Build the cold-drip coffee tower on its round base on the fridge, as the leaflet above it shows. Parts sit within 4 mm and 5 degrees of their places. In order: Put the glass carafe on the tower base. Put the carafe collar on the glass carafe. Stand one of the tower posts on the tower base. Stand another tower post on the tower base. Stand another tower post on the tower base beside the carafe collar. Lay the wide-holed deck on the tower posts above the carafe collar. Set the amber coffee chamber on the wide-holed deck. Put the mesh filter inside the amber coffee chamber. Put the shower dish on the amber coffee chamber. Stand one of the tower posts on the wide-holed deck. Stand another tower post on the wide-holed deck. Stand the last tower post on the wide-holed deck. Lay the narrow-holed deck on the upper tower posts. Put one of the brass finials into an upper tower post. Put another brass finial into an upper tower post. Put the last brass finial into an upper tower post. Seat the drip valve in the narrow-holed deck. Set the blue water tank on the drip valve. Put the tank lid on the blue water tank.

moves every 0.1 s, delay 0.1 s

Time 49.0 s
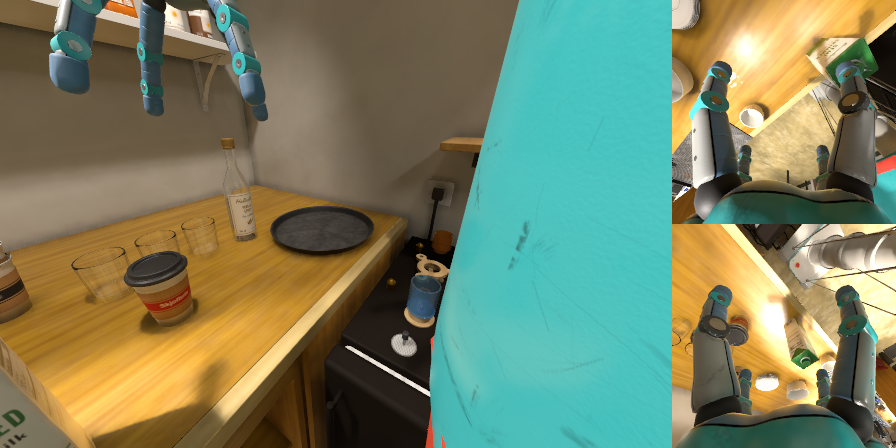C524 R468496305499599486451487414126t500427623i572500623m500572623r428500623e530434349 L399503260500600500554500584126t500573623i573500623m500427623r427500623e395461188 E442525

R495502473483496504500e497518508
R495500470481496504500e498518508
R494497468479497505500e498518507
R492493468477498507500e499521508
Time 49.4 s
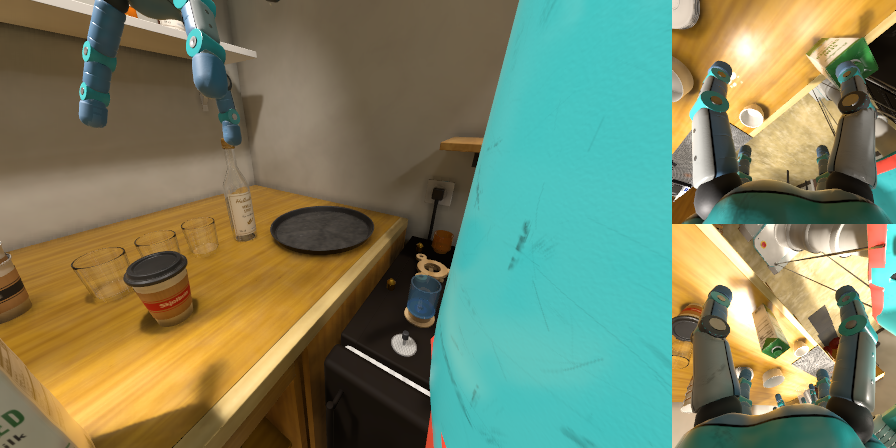C524 R465496290494590456458458420126t500427623i572500623m500572623r428500623e528442353 L399502259500600500554500584126t500573623i573500623m500427623r427500623e395461188 E442525

R491489468475499508500e500523508
R490485470474501508500e501524508
R488481474473503509500e502527508
R486476478472506510500e503529507
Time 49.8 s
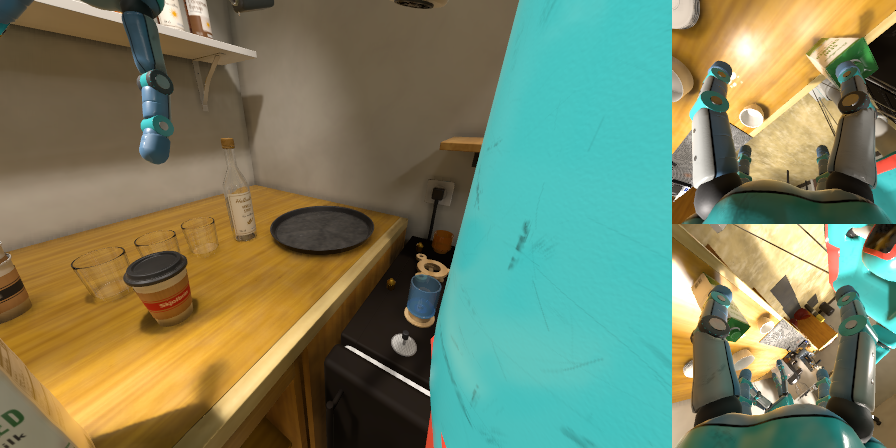C524 R460491277485569429464430439126t500427623i572500623m500572623r428500623e528450355 L399502259500600500554500584126t500573623i573500623m500427623r427500623e395461188 E442525

R484473484472509510500e506530507
R482471492472511510500e507531506 L501499499
R480470501472514509500e510534506
R478470511473517508500e510536504
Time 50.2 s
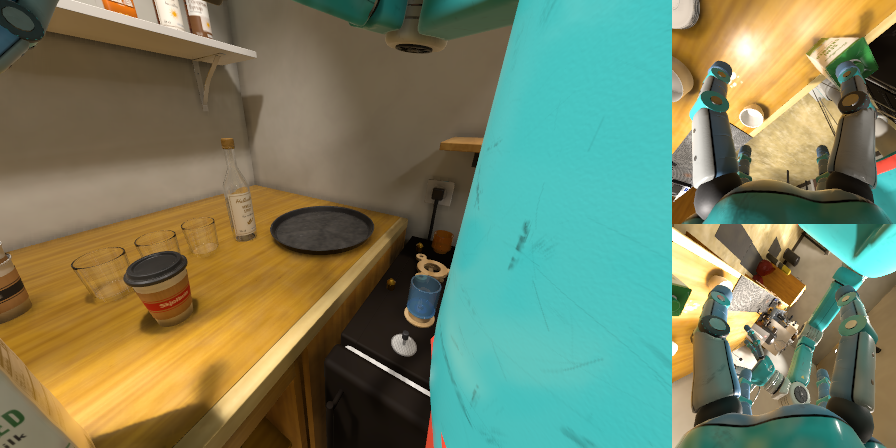C524 R452478272465531411470407479126t500427623i572500623m500572623r428500623e530463358 L399503259500600500554500584126t500573623i573500623m500427623r427500623e395461188 E442525

R477473522474520507500e514535503
R477478533475524506500e517535501
R479484543477526504500e520534500
R481493551478528501500
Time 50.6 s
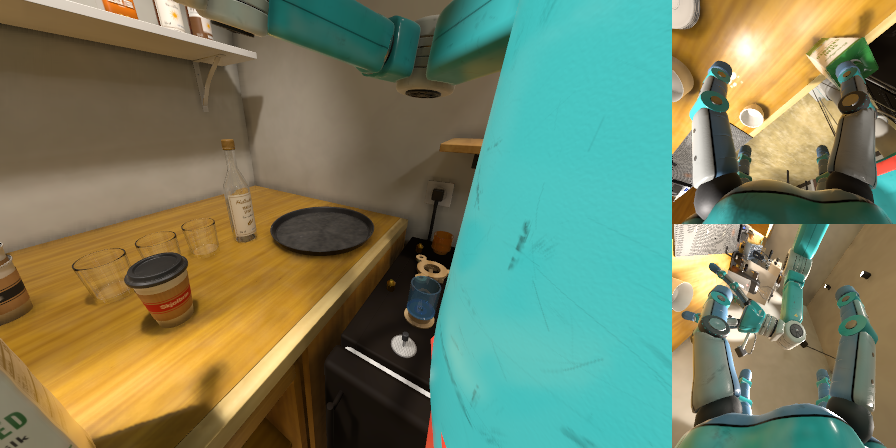C524 R441467284436493423480405525126t500427623i572500623m500572623r428500623e536478360 L399503259500600500554500584126t500573623i573500623m500427623r427500623e395461188 E442525

R484502559480530497500
R490511564482531494500
R497522567484531491500e528530492
R504532569486530488500e529530490
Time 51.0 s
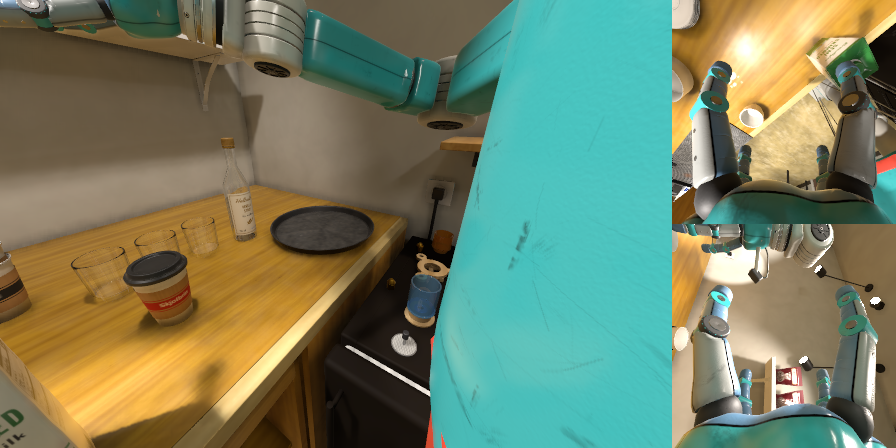C524 R434469312409481464494418557126t500427623i572500623m500572623r428500623e547490358 L399502259500600500554500584126t500573623i573500623m500427623r427500623e395461188 E442525

R512542567487529484500e532527489
R521549563488528481500e531524487
R530553557489526479500e533520486
R538557550490523477500e533516485
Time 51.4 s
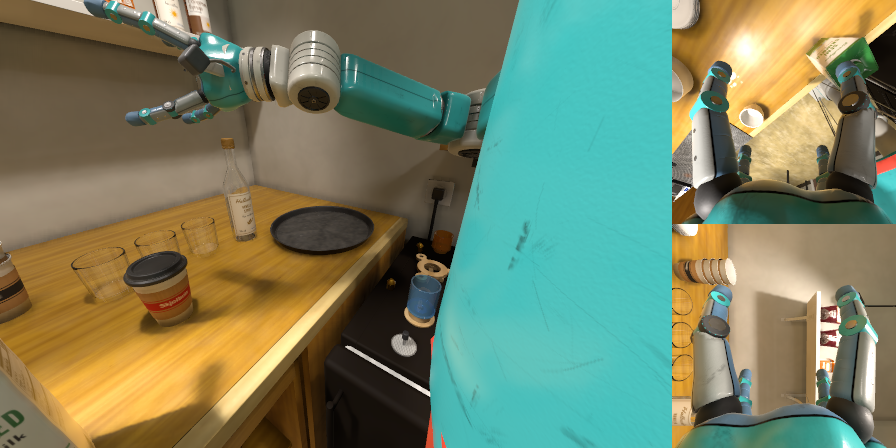C524 R440490342400504507503431572126t500427623i572500623m500572623r428500623e560502354 L399503259500600500554500584126t500573623i573500623m500427623r427500623e395461188 E442525

R545559542491520476500e532515483
R551558534491518474500e532512483
R556556526490516474500e531509482
R560552517490513474500e530506482
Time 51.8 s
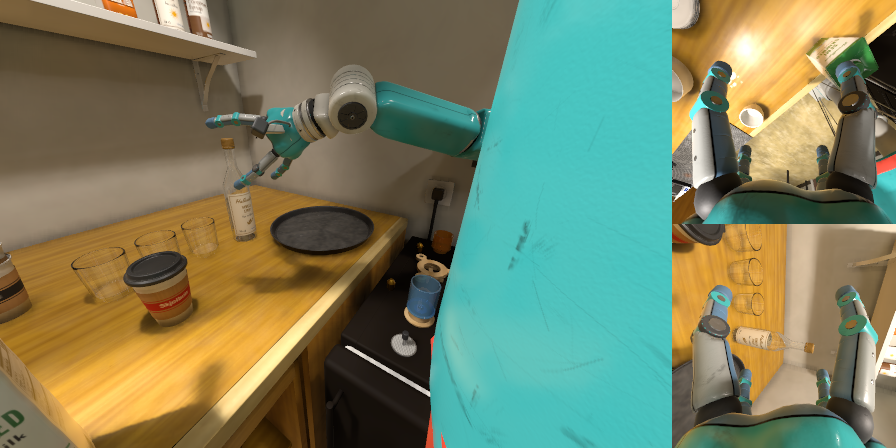C524 R461517360415543532501441581126t500427623i572500623m500572623r428500623e575507347 L399503259500600500554500584126t500573623i573500623m500427623r427500623e395461188 E442525

R562547509490510474500e529503482
R563541503490508475500e527500483
R562535498489506476500e525498484
R560530493489504477500e524497484
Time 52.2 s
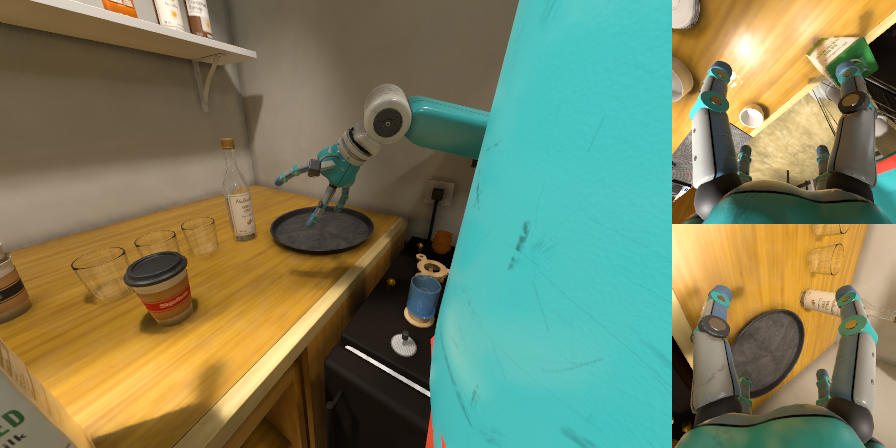C524 R489538364443575533493456589126t500427623i572500623m500572623r428500623e589509338 L399503259500600500554500584126t500573623i573500623m500427623r427500623e395461188 E442525

R557523490490503479500e522495485
R554518487490502481500e519493486
R550513486490501483500e517492487
R546509485490500484500e515493488
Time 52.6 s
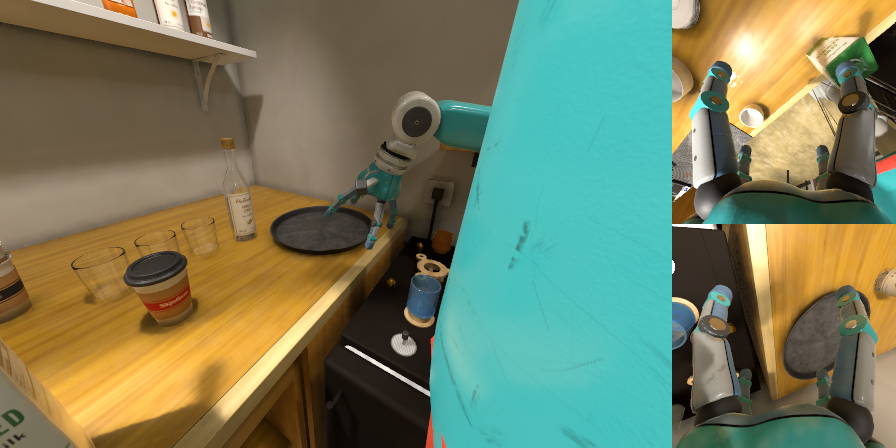C524 R515549359471593521485474595126t500427623i572500623m500572623r428500623e599506331 L399503259500600500554500584126t500573623i573500623m500427623r427500623e395461188 E442525

R541506485491500486500e513492490
R535503487492499488500e512493491 L500499500
R531501488493499490500e509494492
R526500489493500491500e509495493
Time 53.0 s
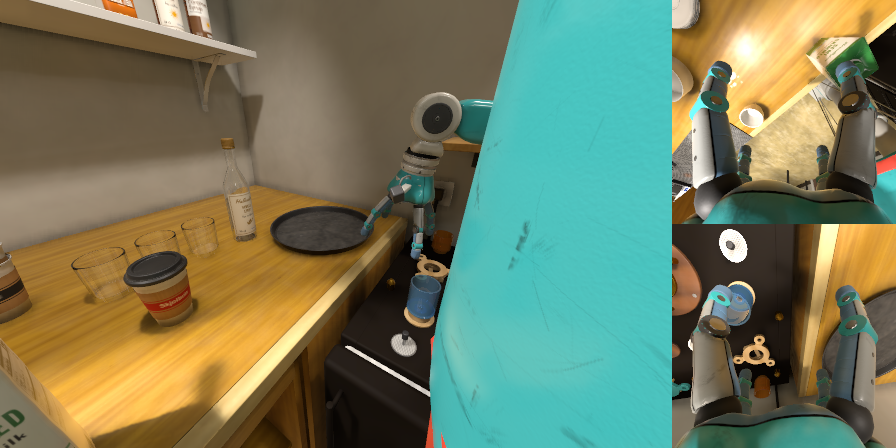C524 R532551353490599508480490598126t500427623i572500623m500572623r428500623e606503326 L399503259500600500554500584126t500573623i573500623m500427623r427500623e395461188 E442525

R520499491495499493500e506495495
R515498493496499495500e504496497
R510498495497500497500
R505499498499500498500
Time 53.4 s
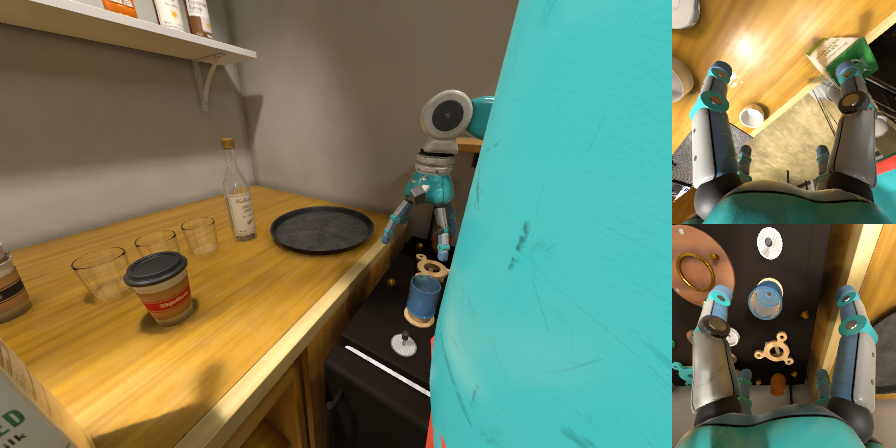C524 R541551349499600500479499598126t500427623i572500623m500572623r428500623e609501323 L399503259500600500554500584126t500573623i573500623m500427623r427500623e395461188 E442525

hold
hold
hold
hold
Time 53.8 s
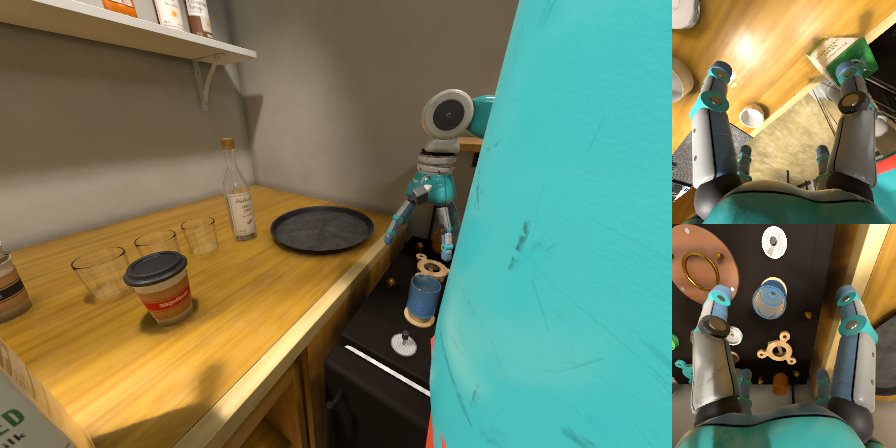C524 R541551349500600500479500598126t500427623i572500623m500572623r428500623e609501323 L399503259500600500554500584126t500573623i573500623m500427623r427500623e395461188 E442525

R501498499
hold
R501498499
hold
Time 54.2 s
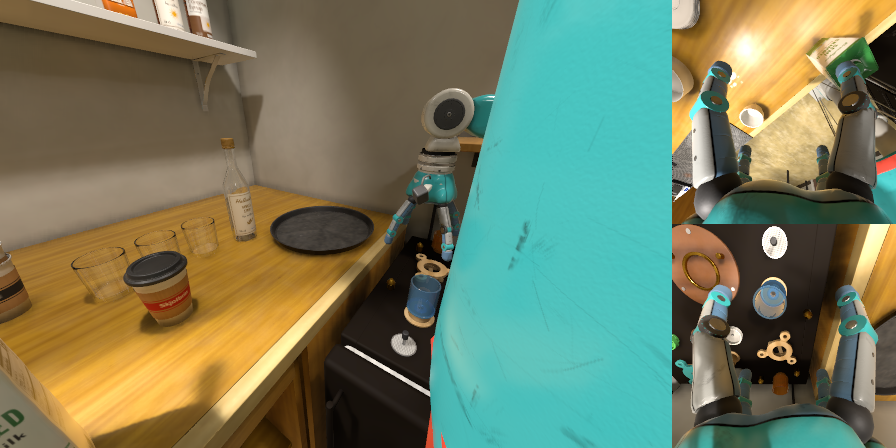C524 R541551349500600500479500598126t500427623i572500623m500572623r428500623e609500323 L399502259500600500554500584126t500573623i573500623m500427623r427500623e395461188 E442525

hold
R509503502500501500500t500502500i498500500m500498500r502500500
R518508505500502500500t500511500i489500500m500489500r511500500
R522510505502508499500t500512500i488500500m500488500r512500500
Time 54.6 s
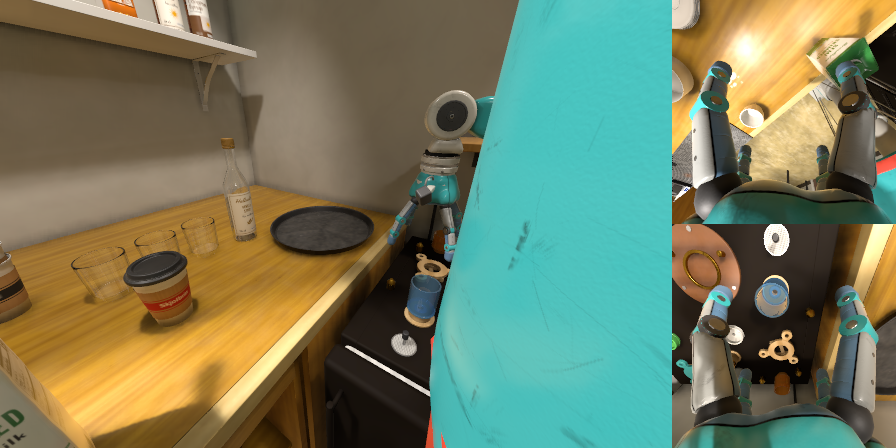C524 R545553350500600500480500598124t500431624i569500624m500569624r431500624e611501320 L399503259500600500554500584126t500573623i573500623m500427623r427500623e395461188 E442525

R522510505504514498500t500510499i489500499m500489499r511500499
R521509505505517498500t500501501i498500501m500498501r502500501
R519509505505518498500t500508502i485500502m500485502r515500502
R518509504506518498500t500499500i498500500m500498500r502500500
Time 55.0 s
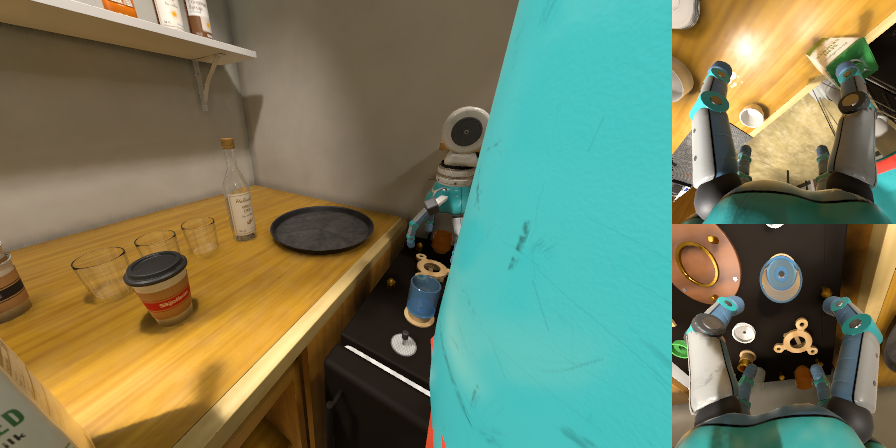C524 R554558352504600506504494600105t500440624i558500624m500558624r442500624e615503313 L399503259500600500554500584126t500573623i573500623m500427623r427500623e395461188 E442525

R518509504506518498500t500500499
R518508504506517499500t500498499i503500499m500503499r497500499
R518508504506517500500t500510500i487500499m500487499r513500499
R519508504506518500500t500501499i501500499m500501499r499500499
